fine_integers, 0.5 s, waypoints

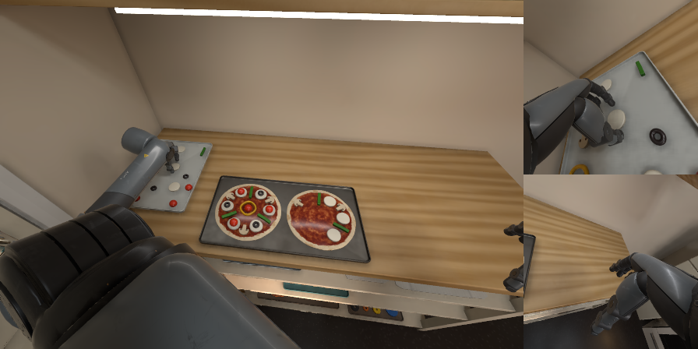R 488 -224 1094, 0 0 -100, 99 -12 0, 96, tips 17 -13 122, 29 106 123, 6 107 125, -18 107 121. L 343 677 884, 0 -1 -100, -70 -72 1, 31, tips 16 -13 123, 26 -79 125, 6 -43 75, -13 -40 66. Base. Head 38 48. Camera 112 49 1451, 53 41 -74, 62 -79 0
48801,-22365,109377,-23506,-20780,8,9600,1684,-1270,12193,2906,10597,12349,560,10700,12461,-1797,10679,12108,34310,67707,88401,29057,-11768,41,3138,1648,-1347,12320,2649,-7922,12482,560,-4348,7465,-1311,-4019,6623,0,0,0,6631,8360

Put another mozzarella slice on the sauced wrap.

48795,-22389,109372,-23506,-20779,8,9600,1682,-1267,12195,2905,10593,12351,560,10697,12462,-1797,10676,12109,34239,67652,87786,29058,-11769,41,2895,1748,-1647,12320,2654,-7673,12477,560,-4354,7420,-1321,-4018,6634,-9,1,5,6617,8366
